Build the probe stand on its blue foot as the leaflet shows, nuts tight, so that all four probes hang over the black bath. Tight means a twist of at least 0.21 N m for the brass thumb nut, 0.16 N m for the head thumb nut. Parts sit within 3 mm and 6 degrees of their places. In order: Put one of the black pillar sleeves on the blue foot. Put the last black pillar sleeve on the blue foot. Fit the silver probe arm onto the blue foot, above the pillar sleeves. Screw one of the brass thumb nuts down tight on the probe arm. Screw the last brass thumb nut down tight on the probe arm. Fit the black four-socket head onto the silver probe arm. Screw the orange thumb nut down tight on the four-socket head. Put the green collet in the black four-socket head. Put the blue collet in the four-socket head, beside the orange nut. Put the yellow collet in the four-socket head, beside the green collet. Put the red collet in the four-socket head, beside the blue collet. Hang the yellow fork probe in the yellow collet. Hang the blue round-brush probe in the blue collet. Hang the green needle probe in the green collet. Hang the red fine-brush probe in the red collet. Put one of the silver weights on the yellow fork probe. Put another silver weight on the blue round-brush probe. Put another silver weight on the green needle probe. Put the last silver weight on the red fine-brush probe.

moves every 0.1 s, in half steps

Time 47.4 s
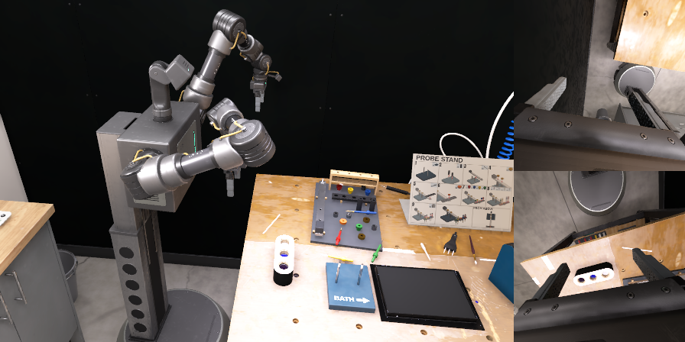C530 R482696562500600500516500599110e498622503 L505682717500600500484500401110e473579666

hold
B499500497
B497500488
B494500475
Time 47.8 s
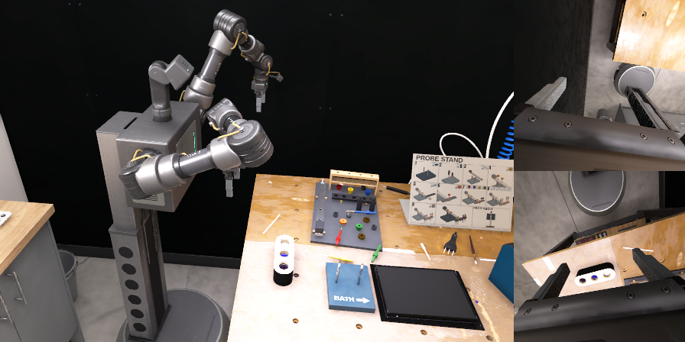C530 R481696561500600500518500598110e496622502 L508682715500600500482500402110e473579665

R497500497 L500498497 B491500462
B488501451
L499498496 B485501442
L499498496 B484501435
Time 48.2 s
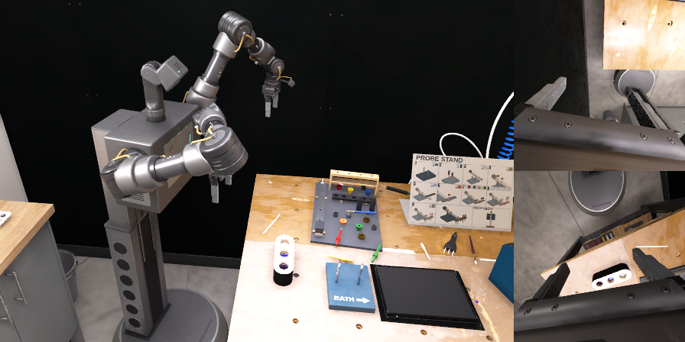C530 R470696550500600500533500594110e479622492 L521682699500600500467500406110e479579656

B482501429
R499498498 B481501425
B481501423
B481501422
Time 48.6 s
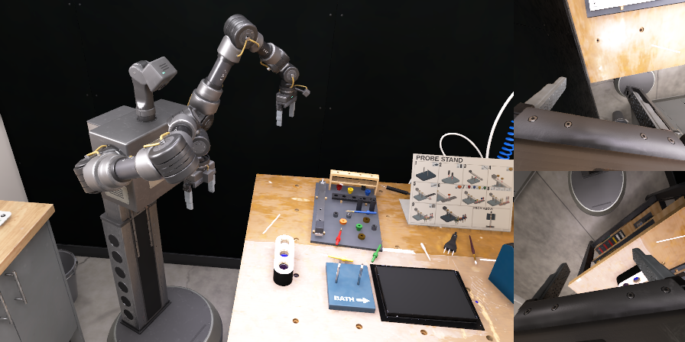C530 R452696539500600500554500584110e448622480 L535682672500600500447500415110e485579641

B481501423
L500500500 B482501430
B483501434
B486501443
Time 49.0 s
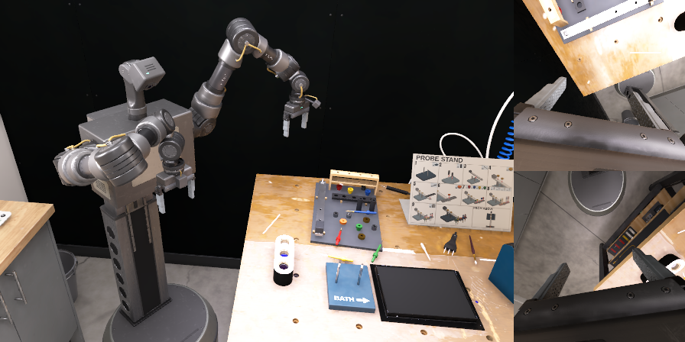C530 R434696532500600500570500571110e416622475 L543682645500600500430500428110e487579624

R501500502 L500500503 B488501454
B491501465
B494500477
R503500503 L503502503 B497500488
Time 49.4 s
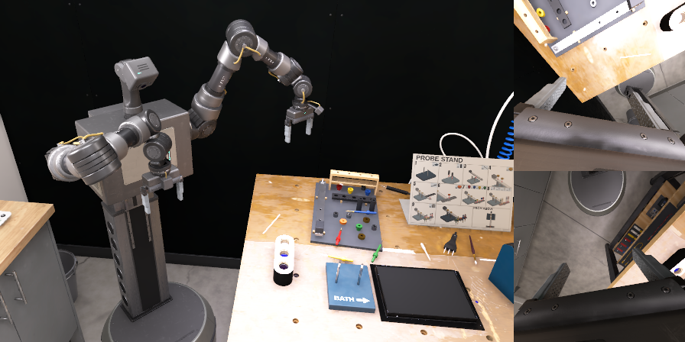C530 R426696531500600500576500565110e400622476 L544681633500600500424500435110e487579616

L501502504 B504500496
B516500495
R505502496 B529500491
B542500486
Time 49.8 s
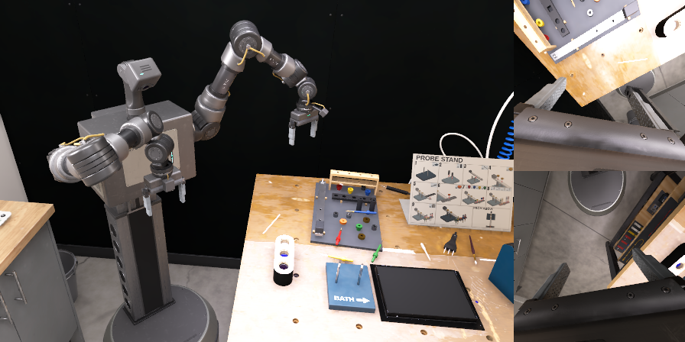C530 R429696525501600499578500563110e402622471 L550682625500600499422500437110e491579610

B552499483
R503502492 B559499480
B561499481
B560499482
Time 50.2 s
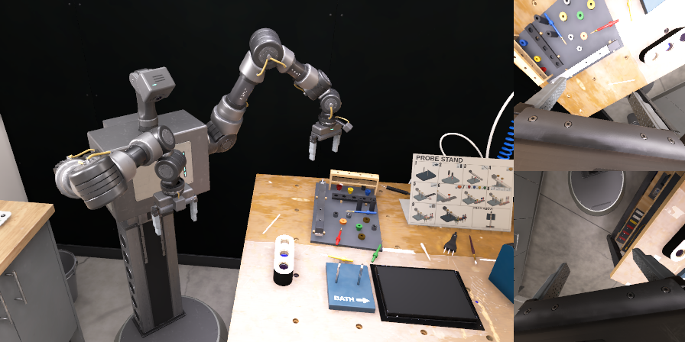C530 R442696501500600500581500558110e410622452 L568682594500600500419500441110e507579585

B555499482
B548500485
B538500488
B524500492
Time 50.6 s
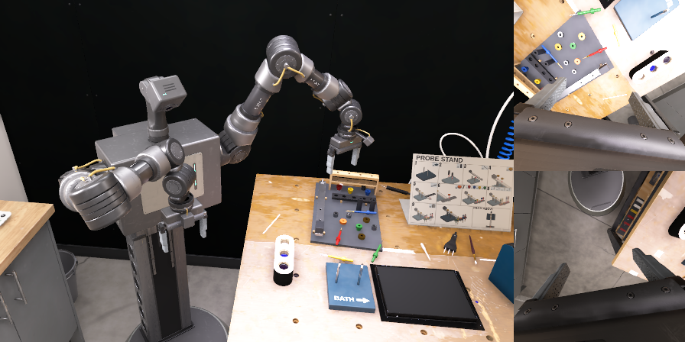C530 R450696484500600500583500555110e416622434 L580682571500600501417500445110e519579563

hold
hold
hold
hold
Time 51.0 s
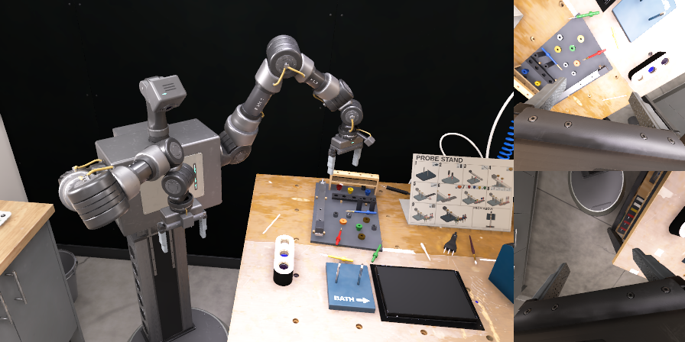C530 R449696484500600500584500555110e417622432 L579681572500600500416500445110e520579560

hold
hold
hold
hold
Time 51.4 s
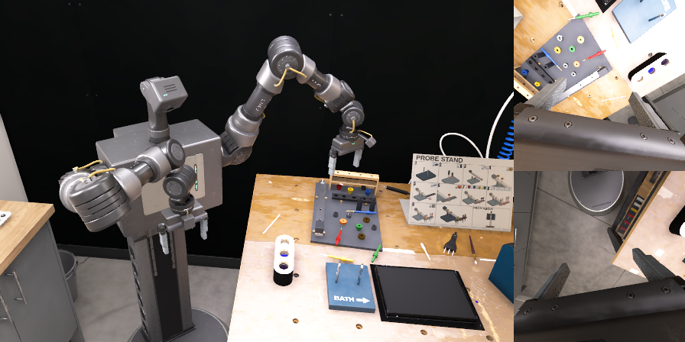C530 R450696483500600500584500555110e417622432 L580682571500600500416500445110e520579561

hold
B500500501
B500500504
B500500510
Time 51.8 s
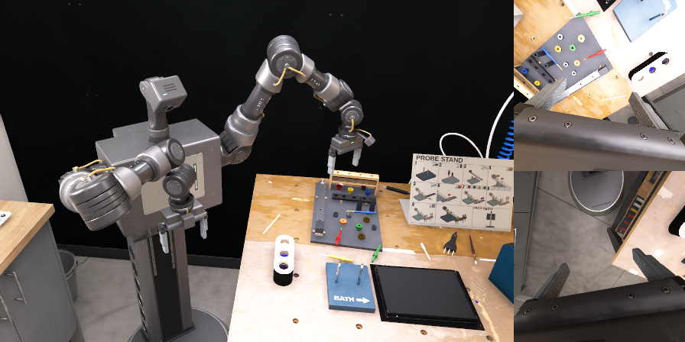C530 R450696484500600500583500556110e417622432 L580682572500600500417500444110e520579561

B500500516
B501500521
B501500526
L500500503 B500500531
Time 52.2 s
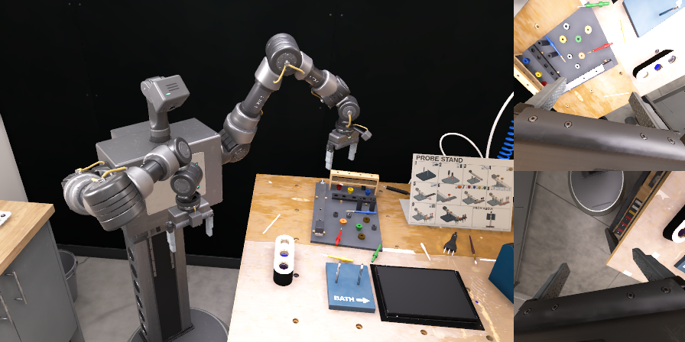C530 R455696486500600500579500561110e425622432 L578682583500600500421500439110e520579567

B500500536
B501500541
B501500545
R501500502 B501500550
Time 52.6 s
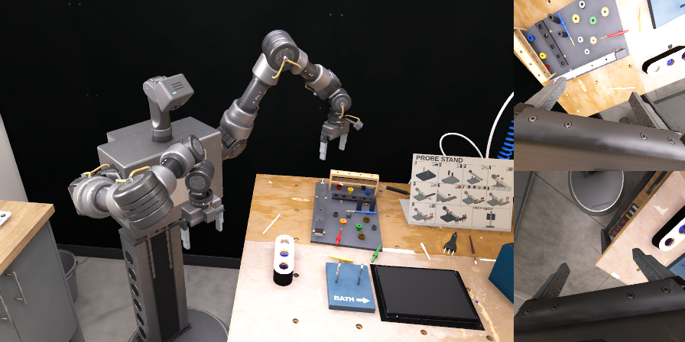C530 R462696490500600500572500569110e440622434 L574682600500600500428500431110e518579579

B501500555
B501500558
L498500501 B501500562
B501500565
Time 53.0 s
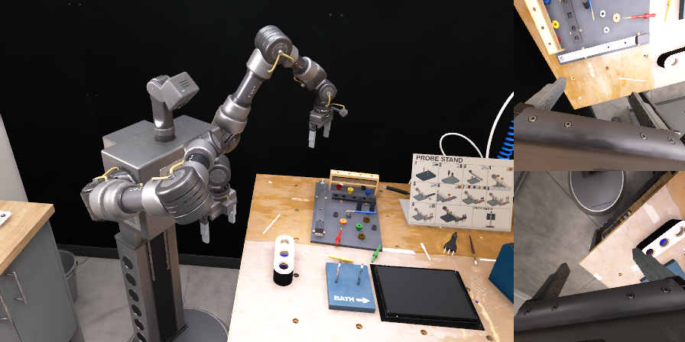C530 R475696500500600500557500582110e461622440 L563682630500600500443500418110e513579596

L498500501 B501500570
B501500572
B501500574
B501500578
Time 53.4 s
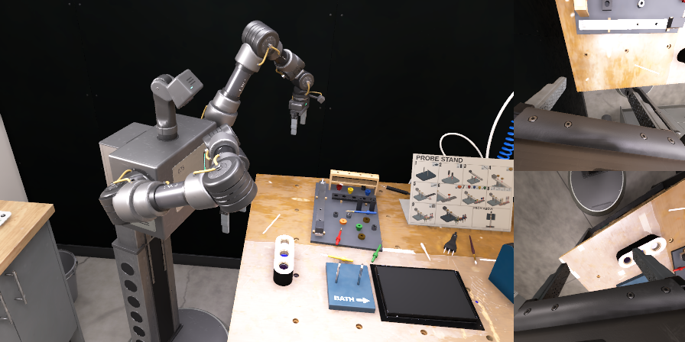C530 R485696512500600500541500591110e485622451 L547682656500600500459500409110e502579615

L498498501 B501500581
B502500581
B502500584
R500500500 B501500585
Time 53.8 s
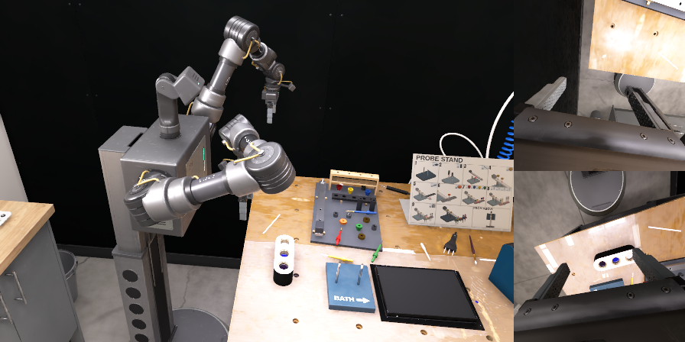C530 R495696532500600500514500599110e509622470 L514682688500600500486500401110e486579634

L499500498 B501500587
B501500586
B502500587
B502500588
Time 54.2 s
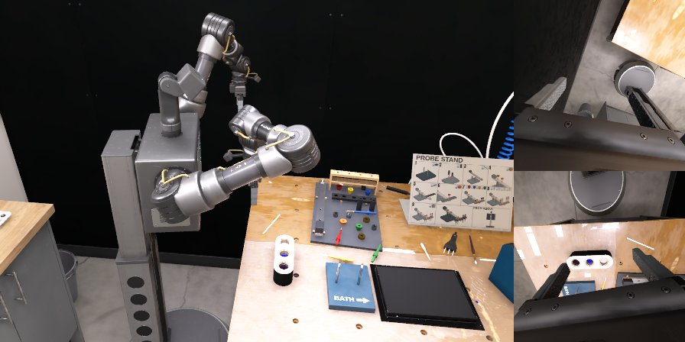C530 R499696550500600500491500600110e528622497 L482682706500600500509500400110e464579648

B501500587
R500500500 B501500588
B502500587
B502500586
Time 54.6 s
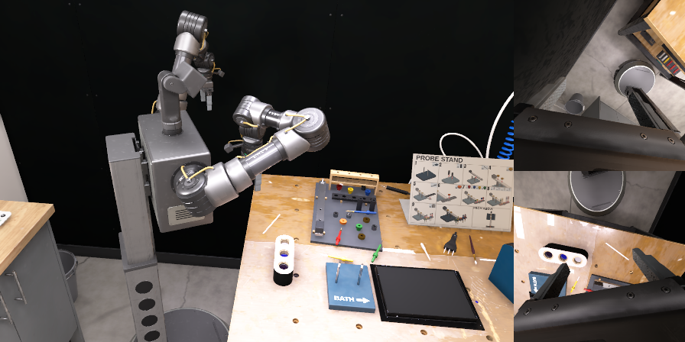C530 R497696573500600500463500593110e540622527 L436682718500600500537500407110e439579657

B501500583
B501500582
B501500578
B501500575
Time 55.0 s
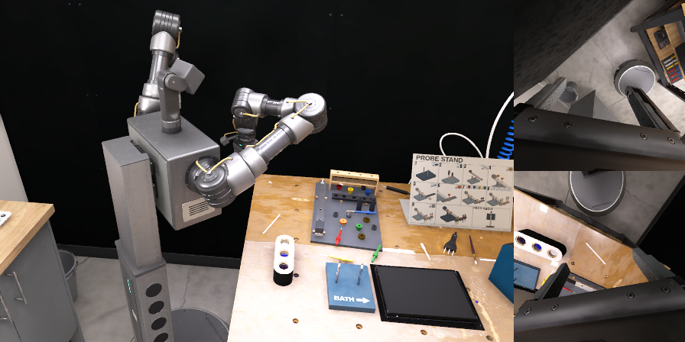C530 R491696591500600500441500581110e544622558 L397682717500600500559500419110e414579658

B501500573
B502500572
B502500568
B501500563
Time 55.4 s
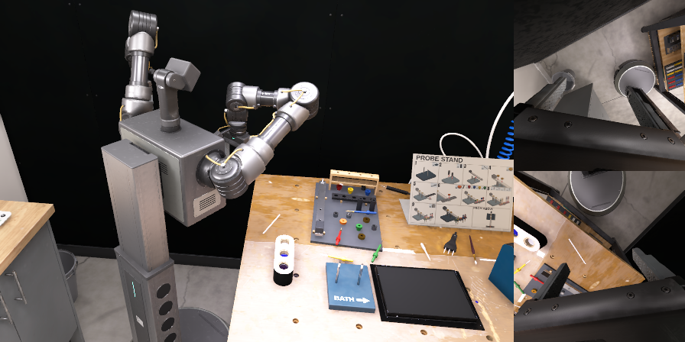C530 R482696606500600500426500567110e541622584 L365682709500600500574500433110e392579655

B501500560
L502498499 B501500557
B501500552
R502500499 B501500548
